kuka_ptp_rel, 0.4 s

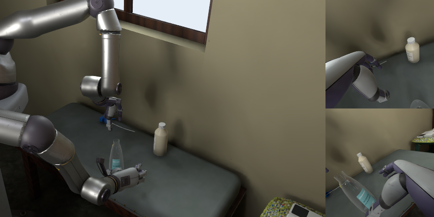R joints -12 104 72 -67 -43 70, 486 222 88, -43 73 -53, 87 49 -2, 106, tips 16 -13 136, 28 115 137, 6 116 138, -18 116 134. L joints 13 57 116 78 -54 -2, 381 372 185, 8 -3 -100, 2 -100 3, 37, tips 16 -12 137, 27 -96 138, 6 -36 99, -11 -31 89. Camera 832 -688 989, -19 82 -53, 96 27 7

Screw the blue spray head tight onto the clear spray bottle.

R: GRIP(105.3)
L: PTP_REL {A1 15.97, A2 -0.16, A3 9.13, A4 -28.62, A5 -3.32, A6 12.70}
L: GRIP(16.6)
L: SET_thumb({thumb_x -0.1, thumb_y -6.5, thumb_z 0.0})
L: SET_index({index_x -0.9, index_y 11.7, index_z 0.0})
